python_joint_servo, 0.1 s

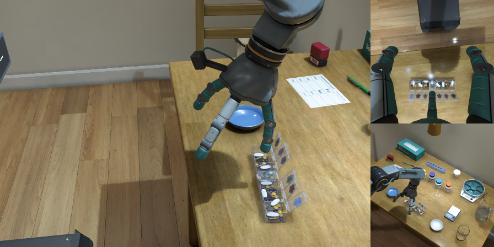R joints 13 66 58 -30 92 -93, 607 -135 127, -36 4 -93, 55 81 -18, 142, tips 0 -82 147, 71 41 147, -72 41 146. Torso joints 538. Camera 487 -706 557, 8 81 -58, 99 -11 -2
arm.servo_j([0.223, 1.156, 1.008, -0.524, 1.610, -1.624])
arm.gripper.move(0.142)
arm.move_thumb(0.000, -0.082, 0.147)
arm.move_index(0.071, 0.041, 0.147)
arm.move_middle(-0.072, 0.041, 0.146)
torso.move(0.538)

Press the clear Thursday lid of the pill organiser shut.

arm.servo_j([0.223, 1.065, 1.030, -0.570, 1.717, -1.673])
arm.move_middle(-0.071, 0.041, 0.146)
